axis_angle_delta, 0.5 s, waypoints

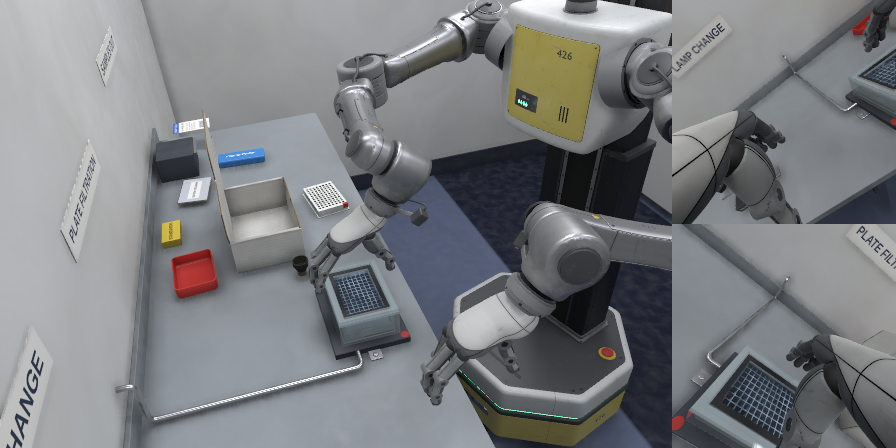R 708 89 95, -2 0 -100, 95 -31 -2, 104, tips 8 -20 127, 25 123 129, 7 122 130, -11 123 125. L 710 393 131, 1 0 -100, -95 31 -1, 104, tips 9 11 133, 25 -111 135, 6 -113 135, -11 -114 131. Base. Camera 1092 748 769, -39 -72 -58, -85 53 -9

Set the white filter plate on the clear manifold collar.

right position: -5.7 -12.7 1.8; rotation: 0.03 0.01 1.00 2.3; thumb: 0.1 0.8 0.5; index: 0.0 -1.3 0.6; middle: 0.0 -1.0 0.5; ring: 0.0 -1.3 0.6
left position: 0.0 -0.1 0.1; rotation: 0.99 -0.08 0.10 0.1; thumb: 0.0 0.0 0.0; index: 0.0 -0.1 0.0; middle: 0.0 0.0 0.0; ring: 0.0 0.0 0.0
base: 0.0 0.0 0.0
